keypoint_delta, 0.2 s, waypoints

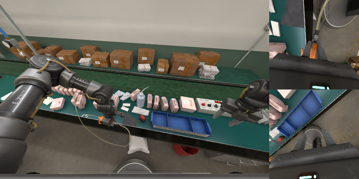R 447 432 205, 0 100 0, 80 0 -60, 56. L -151 615 272, 0 100 -1, -37 -1 -93, 21. Base. Head 0 46. Camera 739, 0 72 70, 100 0 0

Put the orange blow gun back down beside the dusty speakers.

R499499500 L503532532503501514493501489
